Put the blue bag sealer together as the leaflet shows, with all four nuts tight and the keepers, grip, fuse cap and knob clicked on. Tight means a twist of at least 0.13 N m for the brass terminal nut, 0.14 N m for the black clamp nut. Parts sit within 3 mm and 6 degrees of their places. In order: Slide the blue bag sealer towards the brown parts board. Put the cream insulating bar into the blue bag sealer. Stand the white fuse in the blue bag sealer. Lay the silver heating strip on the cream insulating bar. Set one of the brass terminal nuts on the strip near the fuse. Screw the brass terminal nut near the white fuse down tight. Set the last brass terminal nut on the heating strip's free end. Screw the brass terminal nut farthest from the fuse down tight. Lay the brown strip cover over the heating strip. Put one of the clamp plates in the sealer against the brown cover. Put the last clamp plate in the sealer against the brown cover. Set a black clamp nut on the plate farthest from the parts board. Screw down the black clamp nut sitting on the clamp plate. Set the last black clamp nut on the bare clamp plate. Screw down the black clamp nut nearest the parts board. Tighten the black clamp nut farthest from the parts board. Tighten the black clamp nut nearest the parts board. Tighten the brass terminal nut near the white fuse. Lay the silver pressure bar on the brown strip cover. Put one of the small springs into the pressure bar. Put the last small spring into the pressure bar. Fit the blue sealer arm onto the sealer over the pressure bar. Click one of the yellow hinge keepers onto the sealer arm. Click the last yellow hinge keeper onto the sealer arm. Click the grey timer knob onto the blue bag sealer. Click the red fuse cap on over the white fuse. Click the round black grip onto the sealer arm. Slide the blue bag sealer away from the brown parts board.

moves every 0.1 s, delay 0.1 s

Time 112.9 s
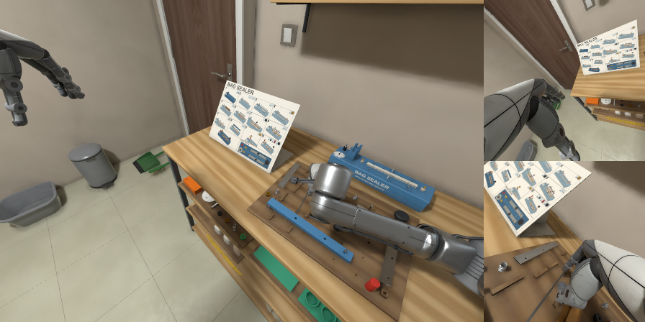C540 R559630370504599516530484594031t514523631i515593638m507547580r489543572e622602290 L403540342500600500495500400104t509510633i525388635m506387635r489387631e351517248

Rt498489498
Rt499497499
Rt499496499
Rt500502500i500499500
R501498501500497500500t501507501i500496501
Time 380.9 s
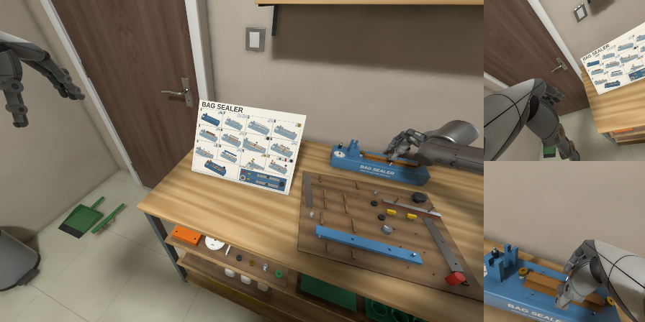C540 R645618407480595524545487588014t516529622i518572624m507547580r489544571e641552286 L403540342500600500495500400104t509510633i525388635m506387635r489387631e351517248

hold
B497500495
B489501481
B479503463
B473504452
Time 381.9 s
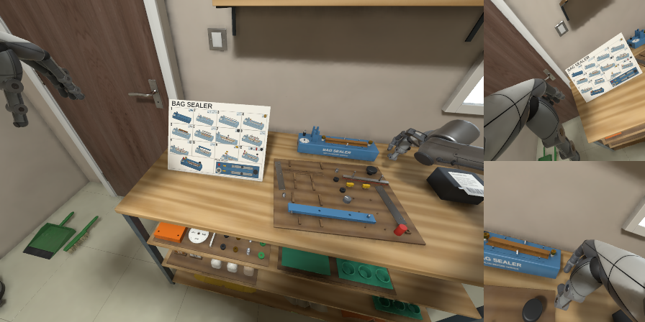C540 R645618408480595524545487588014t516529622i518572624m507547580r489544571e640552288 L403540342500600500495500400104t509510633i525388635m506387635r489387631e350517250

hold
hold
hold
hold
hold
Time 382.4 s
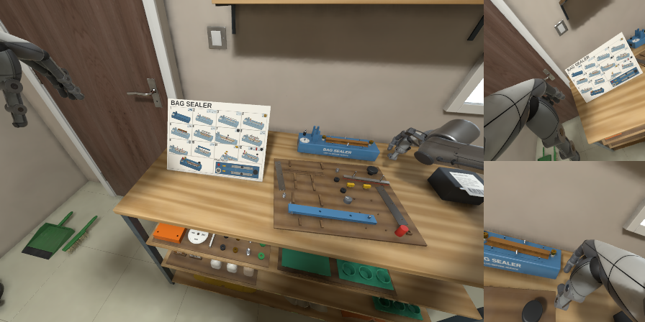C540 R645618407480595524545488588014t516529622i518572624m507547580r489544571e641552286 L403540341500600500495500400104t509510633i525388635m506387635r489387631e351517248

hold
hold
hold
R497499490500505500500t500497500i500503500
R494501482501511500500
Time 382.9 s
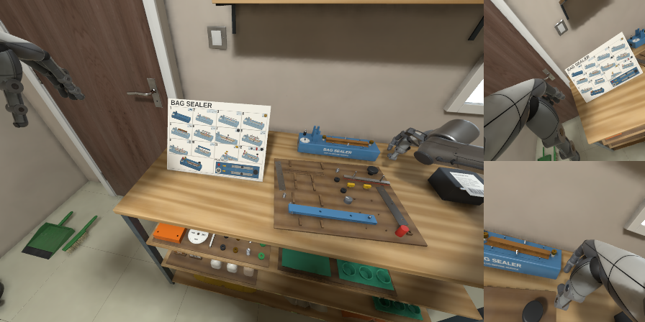C540 R645619407480595524545488588014t516529622i518572624m507547580r489544571e641552286 L403540342500600500495500400104t509510633i525388635m506387635r489387631e351517248

R492503475502516500500
R490504473502518501500
R490505472502519501500
R489506471502520501500
R489506471502520501500
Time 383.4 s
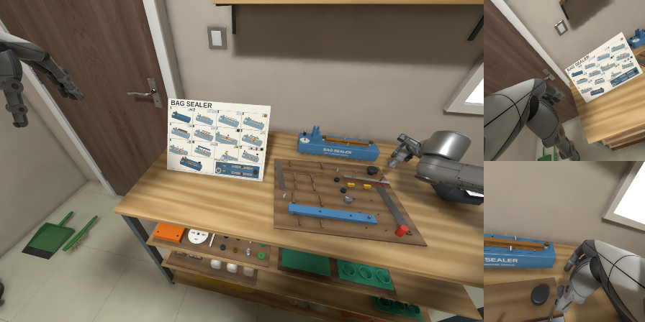C540 R641621394488594532570486570018t516527622i518575624m507547580r489544571e646555274 L403540342500600500495500400104t509510633i525388635m506387635r489387631e351517248

R489507471501519502500
R490508471501519502500e501502498
R490507471501520501500 Le499502503
R490507472501520501500
R489509471501520502500
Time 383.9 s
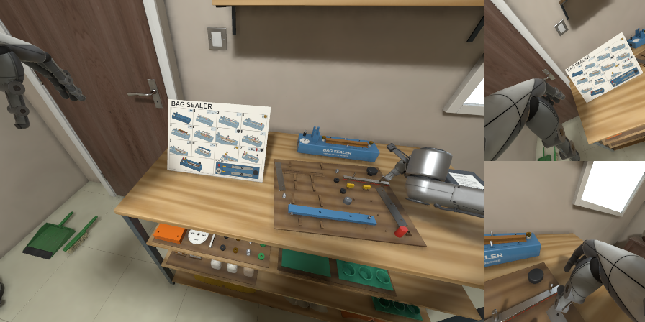C540 R637624381497593537589485544018t516527622i518575624m507547580r489544571e648557271 L403541342500600500495500400104t509510633i525388635m506387635r489387631e351517248

R489508472501520502500
R490510472500520502500e497507507
R490511472500520502500
R490511473500519502500
R491512476500516502500
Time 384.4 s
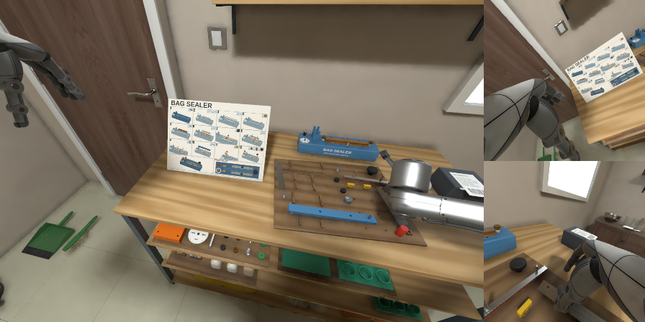C540 R633629367507592540599488510018t516527622i518575624m507547580r489544571e647561272 L403540342500600500495500400104t509510633i525388635m506387635r489387631e351517248

R493511482500512501500
R496507490499507501500
R499503496499503500500
hold
hold
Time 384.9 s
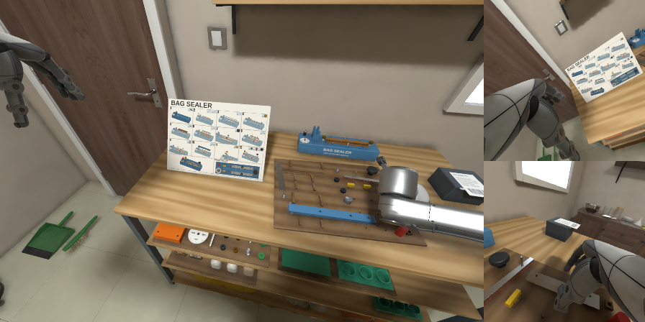C540 R630633360512591538599490492018t516527622i518575624m507547580r489544571e646565273 L403540342500600500495500400104t509510633i525388635m506387635r489387631e351517248

R500503499499501500500
R500508499499502499500
R500511500
R500512500
R500511499499500500500
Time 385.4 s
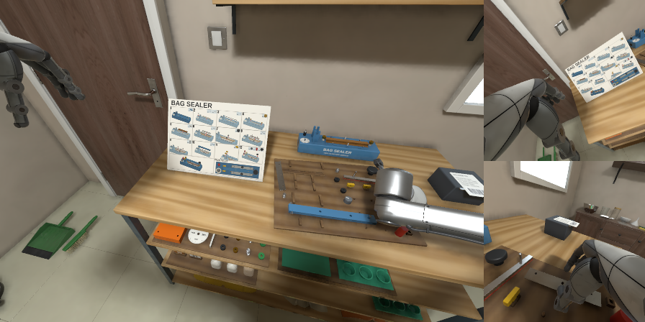C540 R630636360514592537599489490018t516527622i518575624m507547580r489544571e645567275 L403540342500600500495500400104t509510633i525388635m506387635r489387631e351517248

R500510498
R500505499500500500500
hold
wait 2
Rt501504500i500496500
Rt501506500i500494500
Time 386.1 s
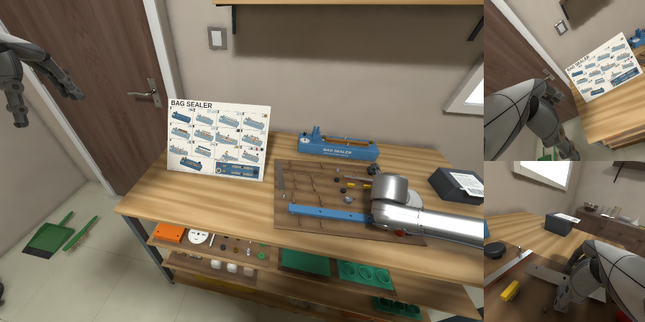C540 R630640360514592536599489490018t516527622i518575624m507547580r489544571e645570275 L403540342500600500495500400104t509510633i525388635m506387635r489387631e351517248

Ri501494500
Rt501505500i501494500
Rt500500499i501494500
Rt500502499i500498499
Rt501508498i501494497m500500499r500500499
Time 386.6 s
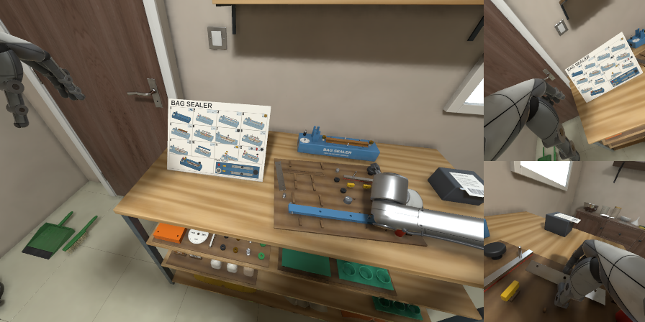C540 R630640360514592536599489490009t517532623i518567625m507547580r489544571e645570275 L403540342500600500495500400104t509510633i525388635m506387635r489387631e351517248

Rt502515496i502489494m500500496r500500497
Rt502518494i503485493
Rt502518493m500500497r500500497
R500497499t502519493m500500497r500500497
R500493499t502519493i501488495m500500497r500500497
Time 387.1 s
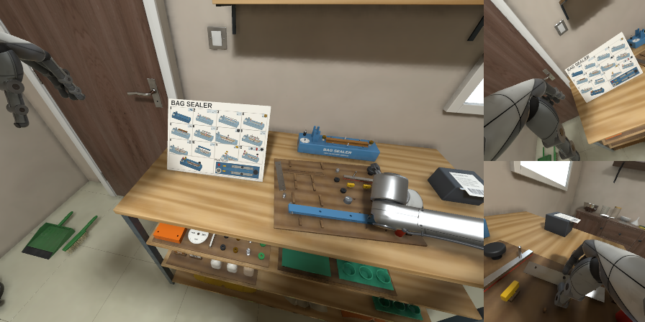C540 R630640360514592536599489490007t517532623i520564622m507547576r489544568e645570275 L403540342500600500495500400104t509510633i525388635m506387635r489387631e351517248

R500488499t502519492m500500497r500501497
R500483499t503519492m500500497r500501497e501488502
R500478499t502519492m500500497r500501497
R500474499
R500472499t502519492m500501497r500501498
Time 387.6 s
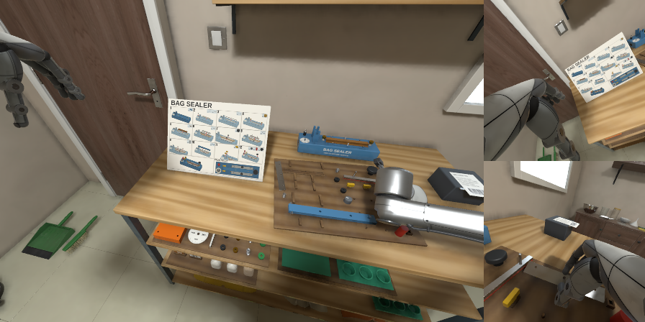C540 R630634360514592537599489490007t517532624i520564622m507547571r489545563e646565275 L403540342500600500495500400104t509510633i525388635m506387635r489387631e351517248

R500472499
R500474499
R500478500
R500483499t503519492i501489496r500501499
R500486499
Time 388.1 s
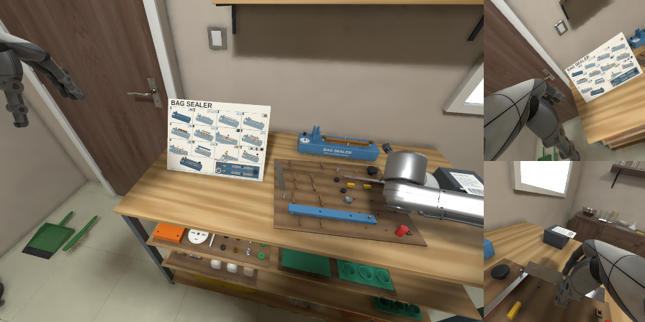C540 R630621360514592537599489490008t517532624i520564622m507548568r489546561e647559273 L403540342500600500495500400104t509510633i525388635m506387635r489387631e351517248

R500491499
hold
hold
hold
Rt503520491 B499498502
R499498499 B497491510
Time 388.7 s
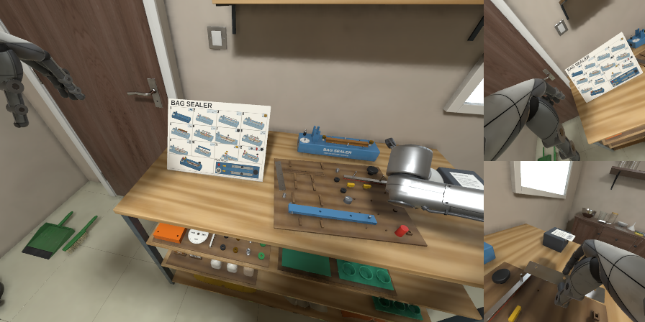C540 R631617360514592536599489490008t517532624i519565623m507548568r489547560e647557273 L403540342500600500495500400104t509510633i525388635m506387635r489387631e351517248

B495482520
R502499498 B493472531
B491463541
B489454551
B487446559
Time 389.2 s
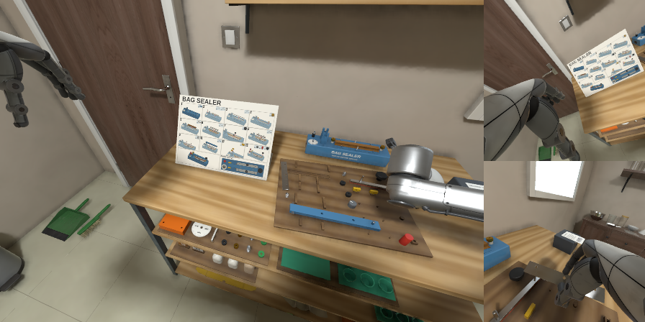C540 R631617359514592536599489490008t517532624i519565623m507548568r489547560e648557272 L404540342500600500495500400104t509510633i525388635m506387635r489387631e351517248

B486441565
B486436571
B485433575
B485430577
B485430577
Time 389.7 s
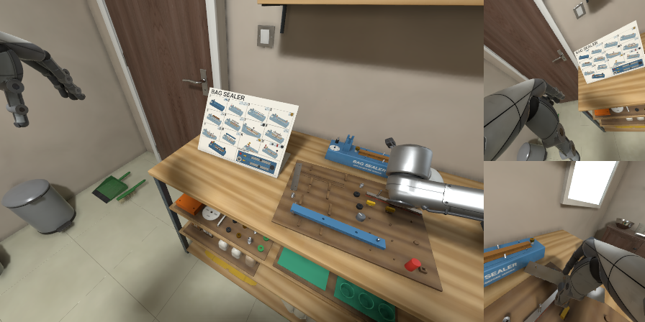C540 R631617360514592536599489490008t517532624i519565623m507548568r489547560e645557270 L403540342500600500495500400104t509510633i525388635m506387635r489387631e348517254

B485431576
B485434573
B486438568
Rt503520491i502489496 B487444562
B488451555
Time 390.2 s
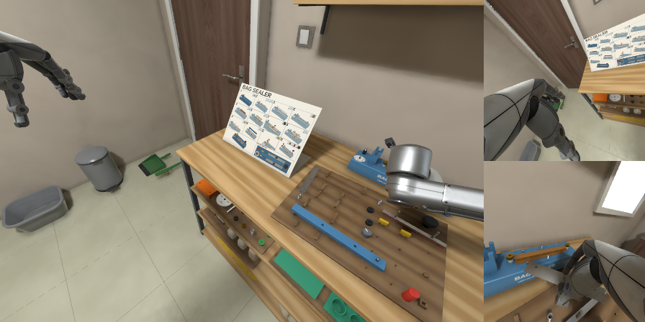C540 R630617360514592536599489490008t517532624i519565623m507548568r489547560e645557271 L403540342500600500495500400104t509510633i525388635m506387635r489387631e348517253

B490459546
B492468536
B494477526
B496486515
hold
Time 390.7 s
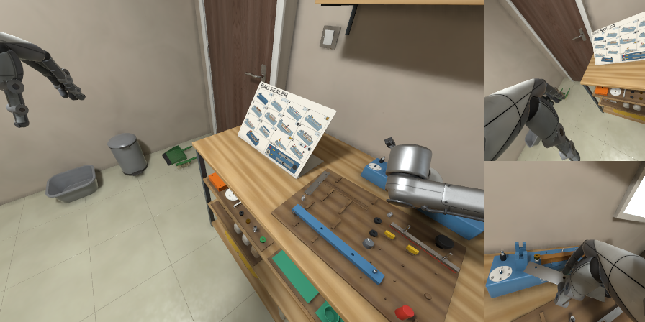C540 R630617360514592536599489490008t517533623i519565624m507548568r489547560e646557273 L403540342500600500495500400104t509510633i525388635m506387635r489387631e349517249

hold
hold
hold
hold
hold
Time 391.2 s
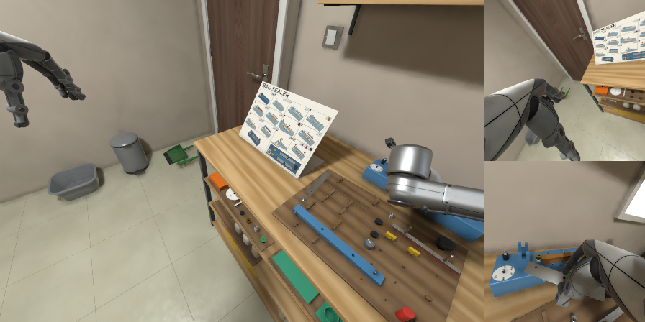C540 R631617360514592536599489490008t517533623i519565624m507548568r489547560e647557273 L403540342500600500495500400104t509510633i525388635m506387635r489387631e351517248

hold
hold
R501491499500499500500
R505484499499497501500
R515478500499493503500
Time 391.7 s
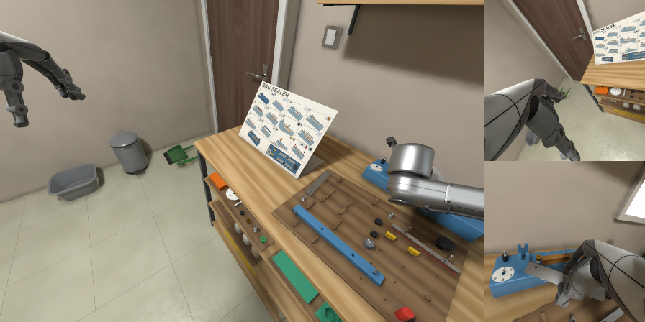C540 R631614360513592536599489492008t517533623i519565624m507548568r489547560e648555271 L403540342500600500495500400104t509510633i525388635m506387635r489387631e351517248

R524478501498488505500
R531483502497485507500
R533488502497484507500
R533494502498483507500t504520490i502489496
R533497502499483508500
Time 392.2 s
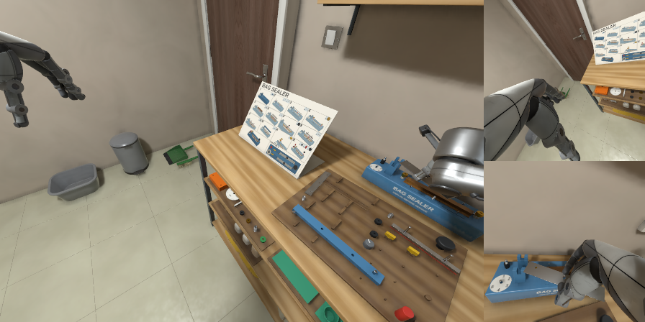C540 R643607361497594533599499514008t517533623i519566624m507548568r489547560e650545260 L403540342500600500495500400104t509510633i525388635m506387635r489387631e351517248

R533501502499483508500
R533504502499484508500
R533509502500484508500t503518492i501485494
R533514502500484508500
R530521502501486508500
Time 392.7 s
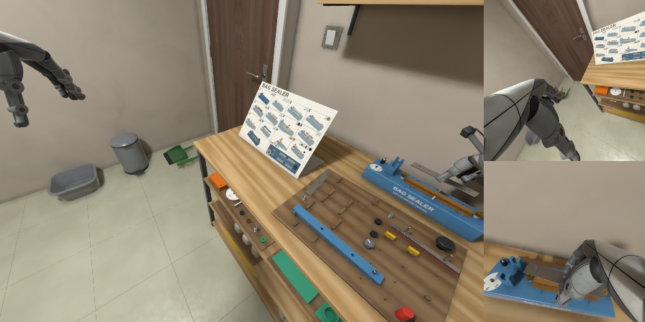C540 R659611363474593525589514543008t517534622i518568625m507548568r489547560e651539252 L403540342500600500495500400104t509510633i525388635m506387635r489387631e350517248

R525526502501488507500
R516525501501493504500
R508519499501497501500e500508507
R502510498
hold
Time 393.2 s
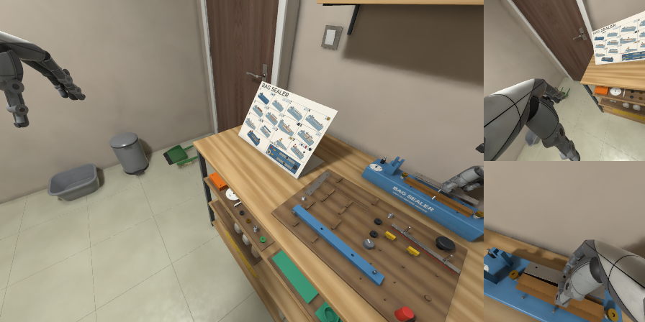C540 R668623364462590521581521555008t517534622i518568625m507548568r489547560e651544254 L403540342500600500495500400104t509510633i525388635m506387635r489387631e350517248

hold
hold
R500500499499501503500
R500500499498502506500
R499500499497503507500
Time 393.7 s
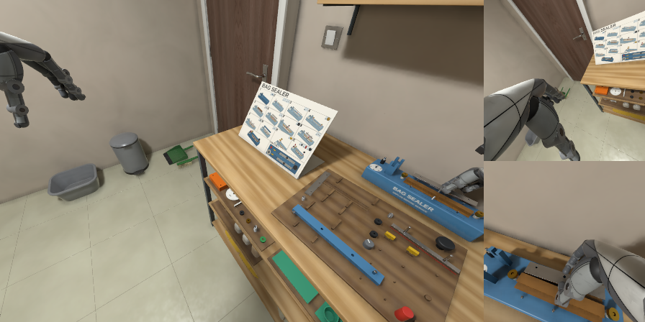C540 R668623364459589521581525554008t517534622i518568625m507548568r489547560e651544255 L403540342500600500495500400104t509510633i525388635m506387635r489387631e350517248

R499499499498503507500
R499499499
hold
R499498499499500500500
hold
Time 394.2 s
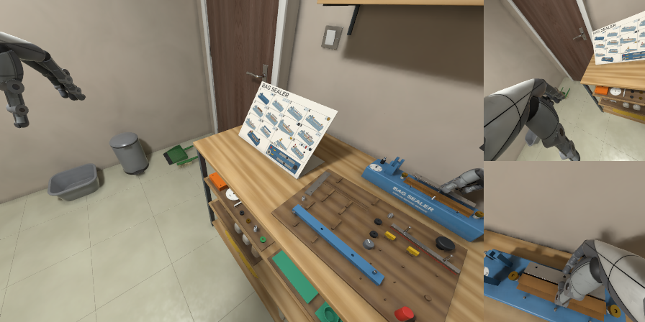C540 R667623364454587520580531551008t517534622i518568625m507548568r489547560e651545256 L403540342500600500495500400104t509510633i525388635m506387635r489387631e350517248

hold
R499501499499500499500t503518493
R499502499498499498500
R499504499
R499505499
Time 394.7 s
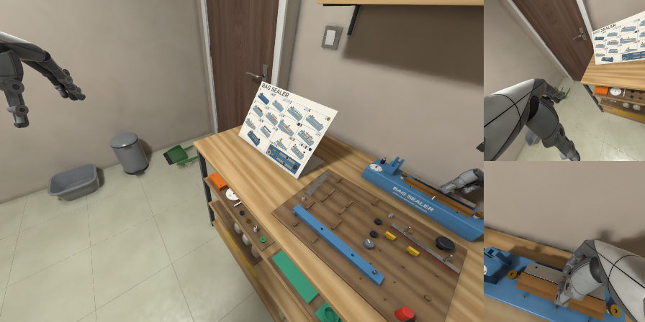C540 R667625363455588517580531551008t517534622i518568625m507548568r489547560e651546257 L403540342500600500495500400104t509510633i525388635m506387635r489387631e350517248

hold
R500500499
hold
hold
Rt502513495i502488495
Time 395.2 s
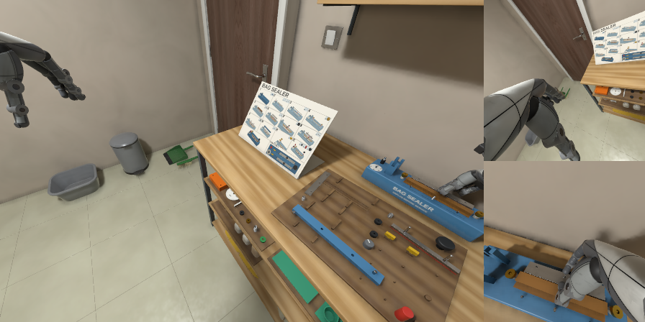C540 R667626363455588517580531551008t517534622i518568625m507548568r489547560e651546258 L403540342500600500495500400104t509510633i525388635m506387635r489387631e350517248

Rt501505499i501496499
Rt500499500i500501500
hold
Ri500501500
Rt500498500i500501500
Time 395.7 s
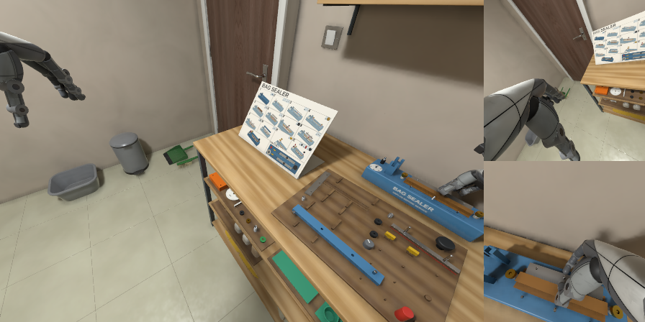C540 R667626363455588517580531551010t517533622i518569625m507548568r489547560e651546258 L403540342500600500495500400104t509510633i525388635m506387635r489387631e350517248

Rt499496500i499504499m500499505r500498505
R499499499t499496500m500498508r500497507
Rm500498508r500498508
Rm500500506r500499506
Rm500501504
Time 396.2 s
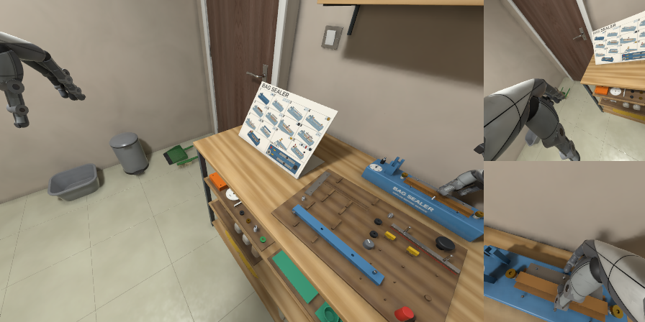C540 R667626363455588517580531551015t516529623i517573624m507546576r489544568e651546258 L403540342500600500495500400104t509510633i525388635m506387635r489387631e350517248

Rr500500502
hold
Rm500500501r500500501
hold
R499497499t500499500i500501500
R499490499t500498500
R497480500500499500500
